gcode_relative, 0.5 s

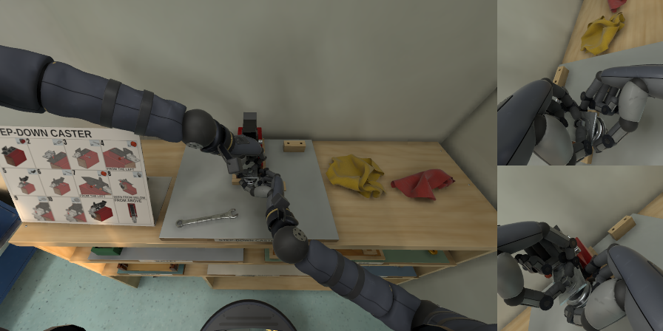R 475 -3 144, 61 75 -25, 77 -63 -1, 24, tips 14 19 124, 14 71 125, 6 45 63, -10 43 56, -22 42 51. L 476 -2 163, 0 -3 -100, -57 82 -3, 3, tips 18 -34 106, 18 -59 107, 6 -45 63, -10 -43 56, -22 -41 51. Base. Head 0 50. Camera 128 1 606, 64 0 -77, 0 -100 0

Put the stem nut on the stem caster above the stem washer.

T1 G91 G1 X0.0 Y0.0 Z0.0 A0.0 B0.0 C0.0 S8.7
T2 G91 G1 X0.8 Y-1.2 Z0.7 A-0.2 B-0.2 C-23.1 S0.4
